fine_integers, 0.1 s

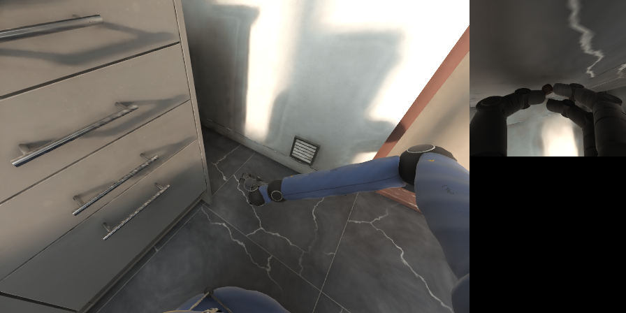R 799 27 26, 80 11 -59, 4 97 23, 6, tips 0 -15 159, 15 18 160, -15 9 159. Base. Head 10 45. Camera 134 12 866, 69 12 -71, 17 -99 0
79864,2686,2624,1728,22082,2377,568,0,-1514,15854,1517,1755,16047,-1517,852,15928,0,0,0,1732,7869

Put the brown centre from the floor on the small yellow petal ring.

79650,2638,2660,1849,22426,2255,243,0,-1299,15749,1517,1472,15939,-1517,838,15934,0,-3,-3,1715,7866
